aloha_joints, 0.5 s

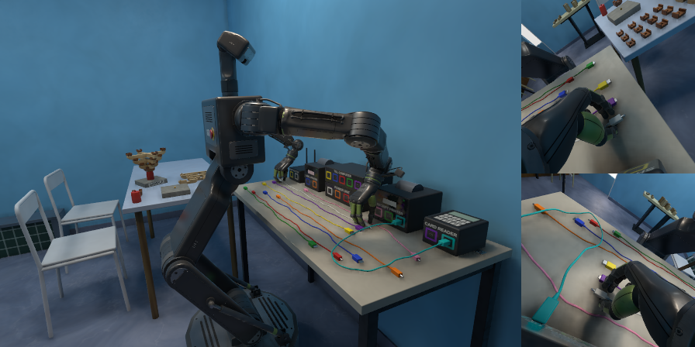R joints 82 43 -114 78 -75 92 37, 401 -326 22, 3 -14 -99, -100 2 -4, 21, tips 15 29 124, 23 65 126, 6 64 125, -10 40 66, -21 39 59. L joints 85 47 -120 78 -74 88 33, 403 367 20, 7 14 -99, 100 5 8, 21, tips 15 -29 125, 24 -65 125, 6 -65 125, -10 -40 66, -21 -39 59. Torso joints 428. Base. Camera -278 -1049 444, 35 91 -24, 93 -37 -5
[1.490, 0.814, -2.088, 1.358, -1.295, 1.542, 0.575, 0.22, 0.015, -0.029, 0.125, 0.024, -0.065, 0.125, 0.006, -0.065, 0.125, -0.010, -0.040, 0.066, -0.021, -0.039, 0.059, 1.432, 0.747, -1.992, 1.368, -1.307, 1.613, 0.641, 0.22, 0.015, 0.029, 0.124, 0.023, 0.065, 0.126, 0.006, 0.064, 0.125, -0.010, 0.040, 0.066, -0.021, 0.039, 0.059, 0.428, 0.000, 0.000, 0.000]

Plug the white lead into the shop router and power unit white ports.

[1.478, 0.808, -2.088, 1.345, -1.298, 1.534, 0.569, 0.22, 0.015, -0.029, 0.124, 0.024, -0.065, 0.125, 0.006, -0.065, 0.125, -0.010, -0.040, 0.066, -0.021, -0.039, 0.059, 1.419, 0.742, -1.994, 1.359, -1.311, 1.602, 0.639, 0.22, 0.015, 0.029, 0.124, 0.024, 0.065, 0.126, 0.006, 0.065, 0.126, -0.010, 0.040, 0.066, -0.021, 0.039, 0.059, 0.428, 0.000, 0.000, 0.000]
